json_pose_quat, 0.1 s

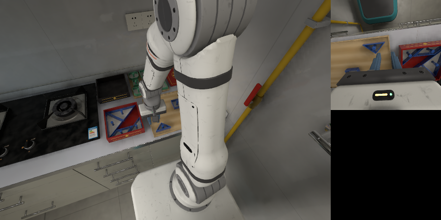R 376 54 84, 0 1 -100, 3 100 1, 28. Base. Camera -7 126 688, 57 -19 -80, -32 -95 0
{"arm": {"position": [0.376, 0.054, 0.084], "rotation": [0.001, 0.017, 1.000, 0.004], "gripper": 0.028}, "base": [0.000, 0.000, 0.000]}

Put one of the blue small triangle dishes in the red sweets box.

{"arm": {"position": [0.371, 0.021, 0.085], "rotation": [0.000, 0.040, 0.999, -0.001]}}
